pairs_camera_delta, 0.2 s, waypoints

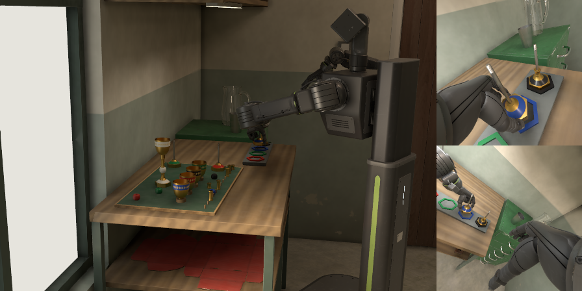R 446 -249 2642, -1 97 23, -90 -11 42, 81, tips 13 -10 103, 18 89 104, 3 90 105, -11 90 102, -24 88 86. L 185 -20 2586, 22 85 48, 76 16 -63, 32, tips 13 -8 105, 13 -66 105, 6 -38 53, -8 -36 47, -18 -35 43. Base. Camera 1394, 1 -97 -23

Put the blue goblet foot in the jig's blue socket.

R: position x=+0 y=+0 z=+0 rotation rx=+0.0 ry=+0.0 rz=+0.0 thumb thumb_x=+0 thumb_y=+0 thumb_z=+0 | L: position x=+0 y=+0 z=-1 grip=-15 thumb thumb_x=+2 thumb_y=-25 thumb_z=-4 index index_x=+2 index_y=+23 index_z=-5 middle middle_x=+0 middle_y=+0 middle_z=+0 ring ring_x=+0 ring_y=+0 ring_z=+0 little little_x=+0 little_y=+0 little_z=+0 | base forward=+0 left=+0 turn_left=+0.0
